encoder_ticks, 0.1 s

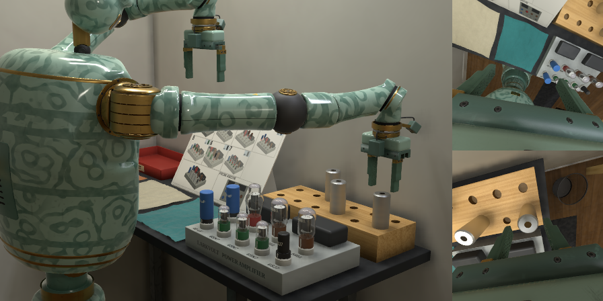R joints 94 31 -78 29 116 -111 33, 638 -425 180, 1 0 -100, 0 -100 0, 56. L joints 135 15 -99 85 164 -116 116, 443 34 414, 1 0 -100, 14 -99 0, 110. Torso joints 319. Base. Camera -570 -1339 624, 60 76 -24, 78 -62 0
3116,2405,1162,2372,3367,782,2419,56,3588,2216,922,3016,3916,732,3364,110,319,0,0,2048

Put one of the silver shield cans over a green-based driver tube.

3089,2401,1165,2364,3346,821,2394,56,3587,2216,922,3016,3916,732,3363,110,319,0,0,2048
